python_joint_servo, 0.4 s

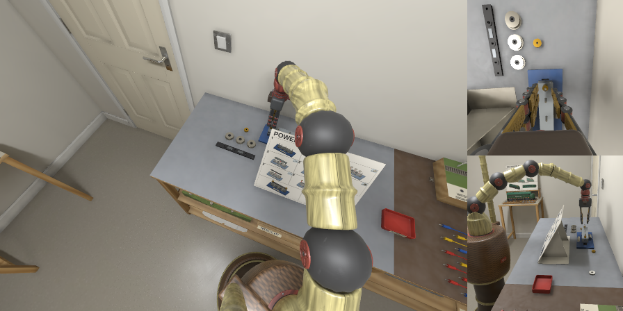R joints -42 50 13 52 0 64 -68, 619 523 125, -1 -1 -100, 94 33 -1, 30. Torso joints 252. Base. Camera 28 244 885, 36 33 -87, 68 -73 0
arm.servo_j([-0.726, 0.876, 0.231, 0.910, 0.001, 1.126, -1.184])
arm.gripper.move(0.030)
torso.move(0.252)
base.move(0.000, 0.000, 0.000)

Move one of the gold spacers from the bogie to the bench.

arm.servo_j([-0.726, 0.894, 0.242, 0.908, 0.000, 1.099, -1.183])
